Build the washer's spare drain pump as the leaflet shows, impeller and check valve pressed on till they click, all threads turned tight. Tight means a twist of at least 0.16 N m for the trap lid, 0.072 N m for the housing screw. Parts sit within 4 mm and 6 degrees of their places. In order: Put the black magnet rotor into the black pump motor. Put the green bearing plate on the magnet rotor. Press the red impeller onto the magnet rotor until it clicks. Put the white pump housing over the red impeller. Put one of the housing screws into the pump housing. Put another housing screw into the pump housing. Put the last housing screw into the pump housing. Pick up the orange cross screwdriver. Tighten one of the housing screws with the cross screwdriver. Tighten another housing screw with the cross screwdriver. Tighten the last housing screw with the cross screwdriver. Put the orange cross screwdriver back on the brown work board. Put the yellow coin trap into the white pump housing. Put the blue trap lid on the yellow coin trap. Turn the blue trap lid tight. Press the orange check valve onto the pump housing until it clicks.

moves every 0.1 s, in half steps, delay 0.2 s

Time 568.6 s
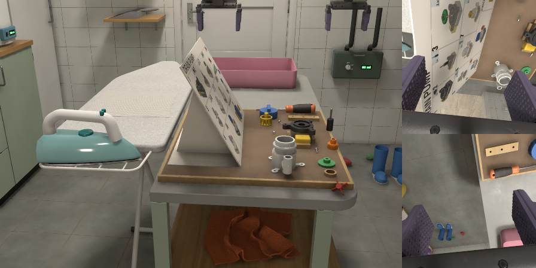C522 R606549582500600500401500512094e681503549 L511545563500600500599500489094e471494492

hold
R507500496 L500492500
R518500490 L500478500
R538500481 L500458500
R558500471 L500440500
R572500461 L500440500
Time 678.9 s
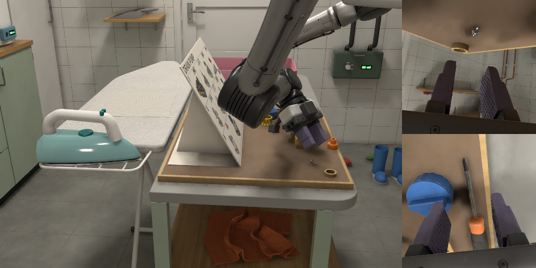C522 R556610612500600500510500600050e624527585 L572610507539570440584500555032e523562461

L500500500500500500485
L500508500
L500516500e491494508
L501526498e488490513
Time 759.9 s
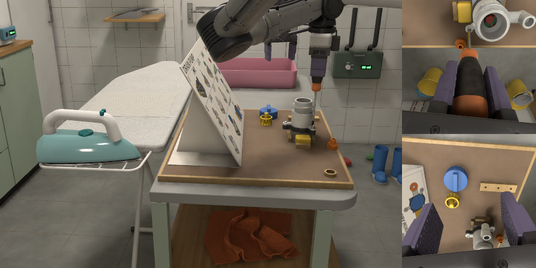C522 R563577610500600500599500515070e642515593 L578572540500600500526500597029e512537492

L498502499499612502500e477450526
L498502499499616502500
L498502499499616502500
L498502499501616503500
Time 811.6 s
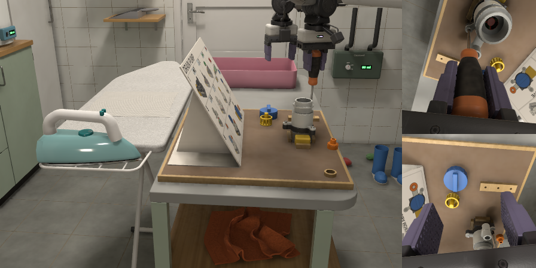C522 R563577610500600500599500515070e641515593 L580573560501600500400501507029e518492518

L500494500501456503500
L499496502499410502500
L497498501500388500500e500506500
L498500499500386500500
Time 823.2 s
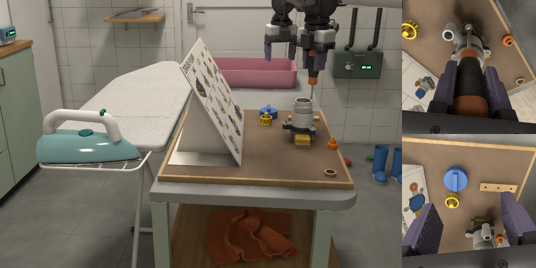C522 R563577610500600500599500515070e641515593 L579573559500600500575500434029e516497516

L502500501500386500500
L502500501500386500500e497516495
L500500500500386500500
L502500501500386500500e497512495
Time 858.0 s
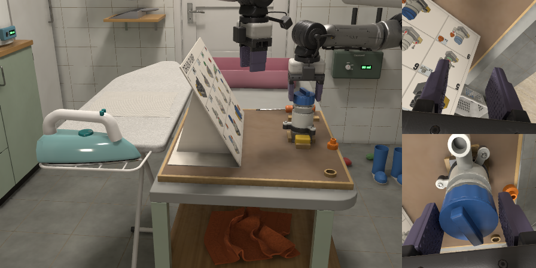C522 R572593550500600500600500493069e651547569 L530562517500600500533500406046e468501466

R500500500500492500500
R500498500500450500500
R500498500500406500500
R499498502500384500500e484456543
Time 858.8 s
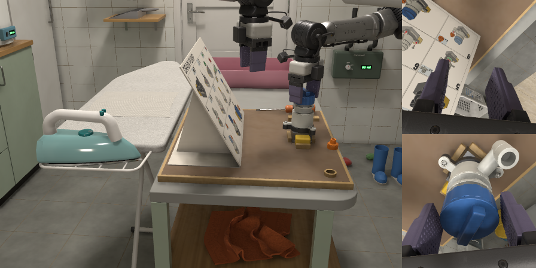C522 R572593550500600501557499582069e647537579 L530562517500600500533500406046e468501466

R500498500500380500500
R500500500500380500500
R500500500500380500500
R500500500500380500500e475460526
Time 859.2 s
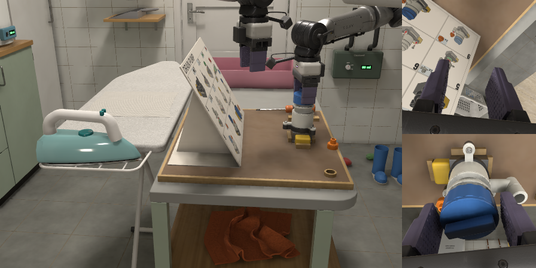C522 R572593550500600500471500596069e644530585 L530562517500600500533500406046e468501466

R500500500500380500500
R500498500501380498500
R498498499501380498500
R498500499498380499500
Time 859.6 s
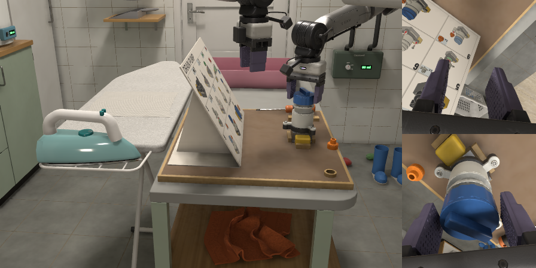C522 R572593550500600501407500537069e638521590 L530562517500600500533500406046e468501466

R500500500498380499500
R502500501500380500500e470456516
R500500500500380500500
R497498501501380498500
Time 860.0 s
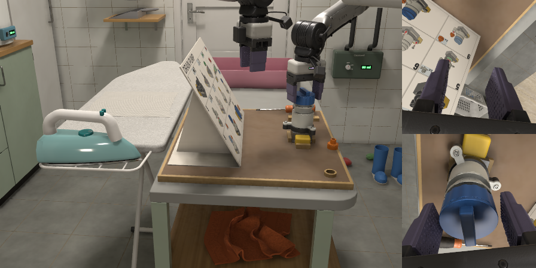C522 R572593550500600500413500450069e633513593 L530562517500600500533500406046e468501466

R500500500501388498485
R500500500500430500500
R500500500500474500500
hold
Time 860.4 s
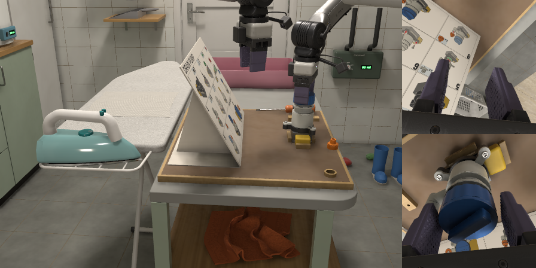C522 R572593550500600500470500405069e626506595 L530562517500600500533500406046e468501466

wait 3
R500500500500500500495
hold
hold
R498500499500550500500
R498500499500600500500
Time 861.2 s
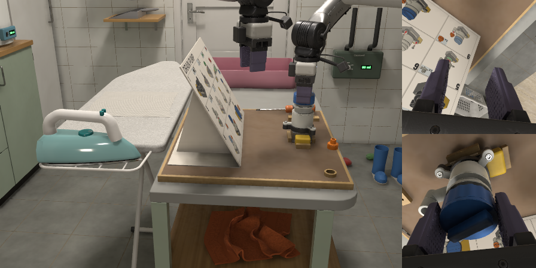C522 R572593550500600500472500404059e626506595 L530562517500600500533500406046e468501466

R500500500499620502500
R500500500499620502500
R500500500500620500500
R500500500500620500500e523534486
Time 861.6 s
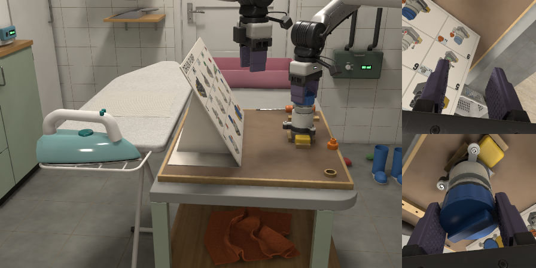C522 R572593550500600500417500445058e633514593 L530562517500600500533500406046e468501466

R501500498499620502500
R500500500499620502500
R500500500500620500500
R498500499500620500500
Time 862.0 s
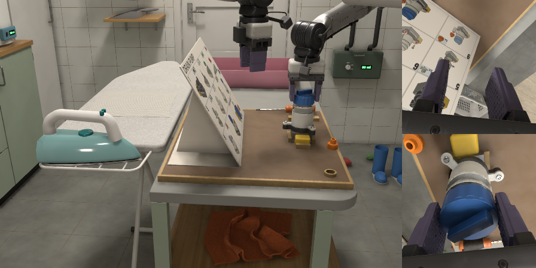C522 R572593550500600500405500531058e639522590 L530562517500600500533500406046e468501466

R500500500502620501500
R501500498502620501500
R500500500502620501500e517532478
R500500500502620501500
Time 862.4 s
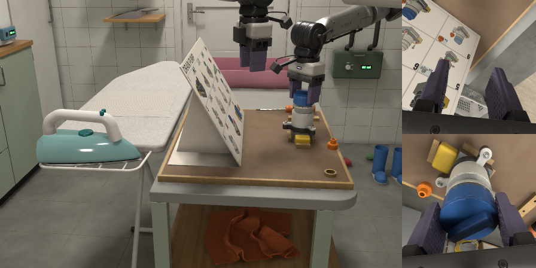C522 R572593550500600500464500593059e644531585 L530562517500600500533500406046e468501466

R500502500502620501500
R500502500502620501500
R501502498502620501500
R501500498502620501500
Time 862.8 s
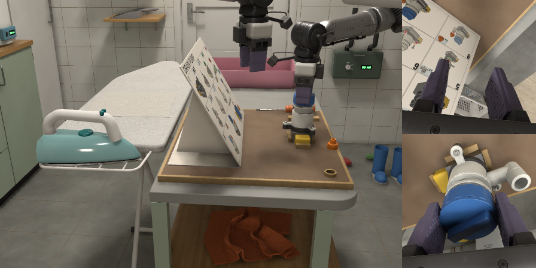C522 R572593550500600500551500586059e648538579 L530562517500600500533500406046e468501466

R501502498500620500500
R500502500500612500510e509532465
R501500498500570500500
R501500498500526500500
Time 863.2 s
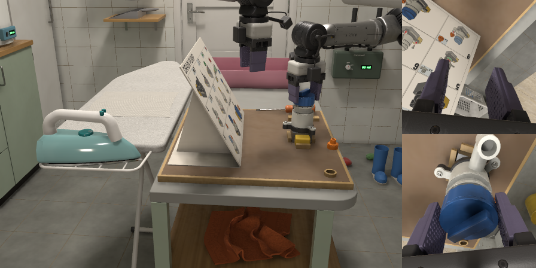C522 R572593550500600500599500514058e651546571 L530562517500600500533500406046e468501466

hold
hold
hold
R499500502500490500500
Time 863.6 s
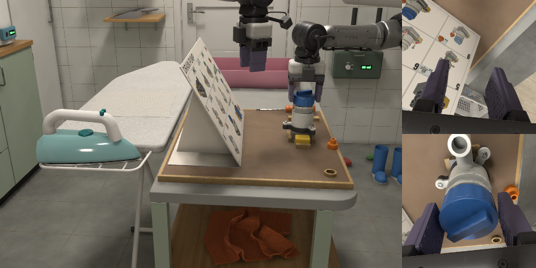C522 R572593550500600500600500493068e651547570 L530562517500600500533500406046e468501466

R500500500500450500500
R500500500500406500500
R499500502501384498500
R499500502500380500500
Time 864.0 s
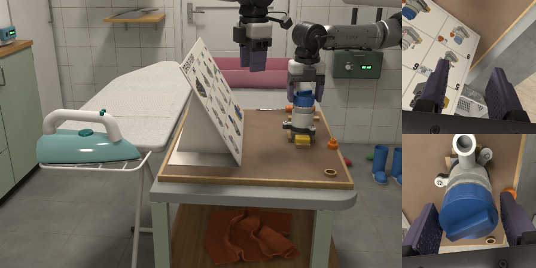C522 R572593550500600500600500509069e651546571 L530562517500600500533500406046e468501466

R500500500500380500500
R502498501500380500500
R500498500500380500500
R500500500500380500500e478460531
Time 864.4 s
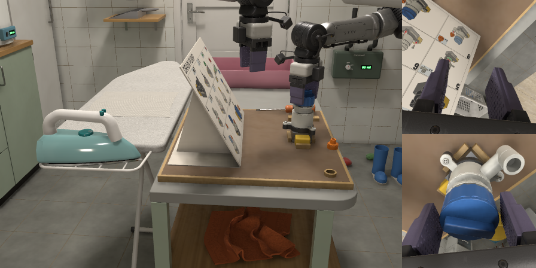C522 R572594550500600501547499588069e647536581 L530562517500600500533500406046e468501466

R501500498499380497500
R500498500501380498500
R498500499500380500500
R498500499498380499500
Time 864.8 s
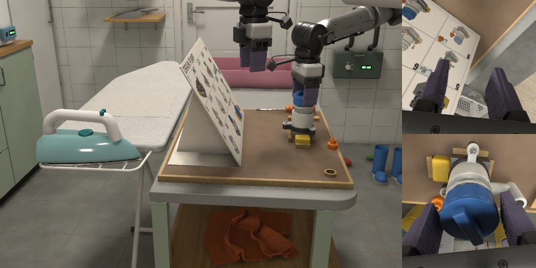C522 R572593550500600500460500592069e642528587 L530562517500600500533500406046e468501466

R500500500498380499500
R500498500500380500500
R500498500500380500500e471458518
R500500500501380498500
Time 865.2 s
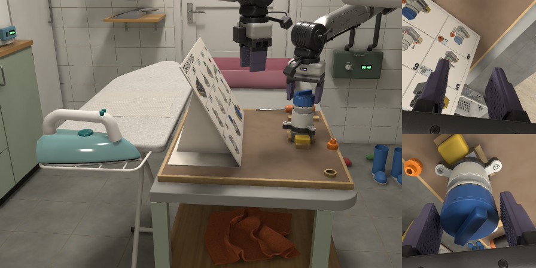C522 R572593550500600500403500526069e637520591 L530562517500600500533500406046e468501466

R499500502501380498500
R500500500500380500500
R500500500500380500500
R500500500501388498486
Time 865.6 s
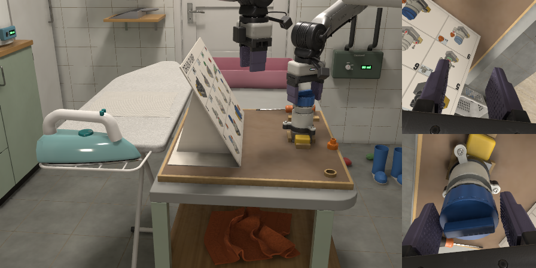C522 R572593550500600501420500441069e631512594 L530562517500600500533500406046e468501466

R498500499501430498500e475472507
R500498500498476499500
hold
R500500500500500500500
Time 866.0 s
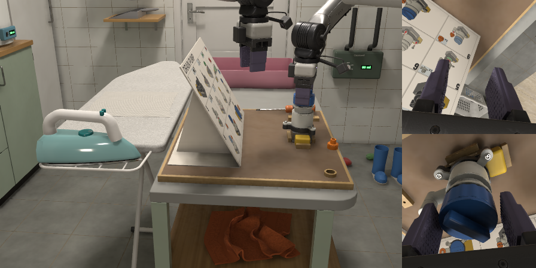C522 R572593550500600501472501404068e626506595 L530562517500600500533500406046e468501466

hold
hold
hold
hold
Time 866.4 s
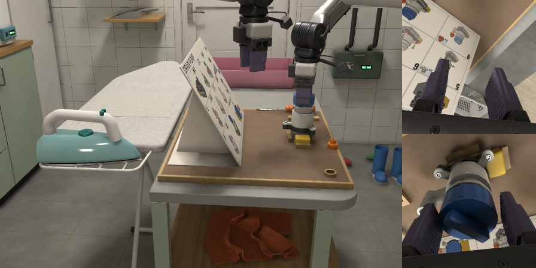C522 R572593550500600500472500404062e626506595 L530562517500600500533500406046e468501466

hold
R501500498500500500494
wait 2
R501500498500550500500
R501500498500600500500
R501500498500620500500
